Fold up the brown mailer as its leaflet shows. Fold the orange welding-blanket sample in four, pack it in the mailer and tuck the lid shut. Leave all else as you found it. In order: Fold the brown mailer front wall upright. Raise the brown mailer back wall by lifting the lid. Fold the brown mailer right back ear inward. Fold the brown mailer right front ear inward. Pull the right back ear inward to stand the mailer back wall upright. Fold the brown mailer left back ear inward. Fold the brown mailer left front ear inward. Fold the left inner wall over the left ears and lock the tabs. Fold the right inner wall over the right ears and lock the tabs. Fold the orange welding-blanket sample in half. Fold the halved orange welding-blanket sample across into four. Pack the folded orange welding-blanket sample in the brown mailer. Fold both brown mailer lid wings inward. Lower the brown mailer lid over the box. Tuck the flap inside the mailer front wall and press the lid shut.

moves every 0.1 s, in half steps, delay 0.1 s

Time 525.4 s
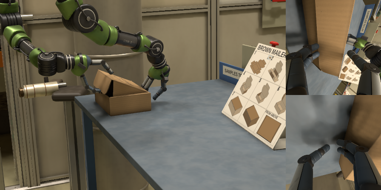C514 R505627737469594516414480454017t500483645i512516646m488517647e445536671 L457604718572564526561423521072t500545646i512456647m488456646e354546758

L512498502498500504500
L513498505498500504500i500504500
L513498505498500504500
L513500505498500504500m500502501
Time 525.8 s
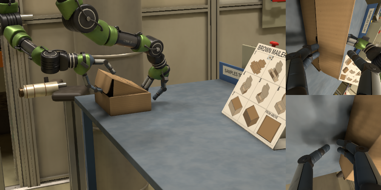C514 R505627737469594516414480454017t500483645i512516646m488517647e445536671 L460604718570567525563426522072t500545646i512456646m488456646e353546757

Rm500502500 L511500504500500504500
L511500504499500506500
L510498503m500502500
L508498502498500504500
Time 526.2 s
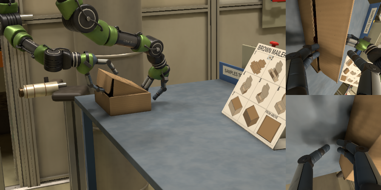C514 R505627737469594516414480454017t500483645i512516646m488517647e445536671 L462604719568569524566428523072t500545646i512456646m488456647e353546756

hold
hold
hold
L500498500500498500500i500503501
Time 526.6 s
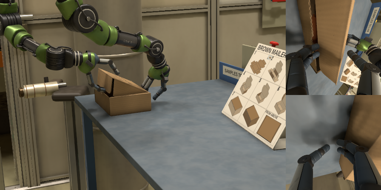C514 R505627737469594516414480454017t500483645i512516646m488517647e445536671 L463604720566571523567430524071t500545646i512457646m488456647e353546756

L504500502497498505500
L505502503496498511500
L508502502493498517500
Ri500501500 L506504501493500521500
